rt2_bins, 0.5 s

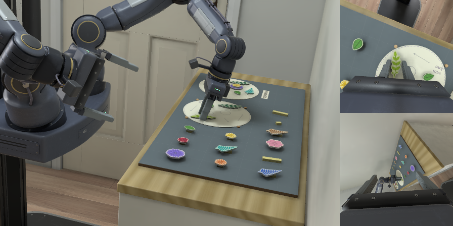R 371 -343 247, 66 63 -42, -30 -29 -91, 110. L 471 144 25, -25 -7 -97, -29 96 0, 31. Base. Camera 724 -1320 653, -22 89 -39, 96 27 8

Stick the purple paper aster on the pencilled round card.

0 128 128 128 128 128 128 0 129 127 138 128 128 128 116 128 128 128
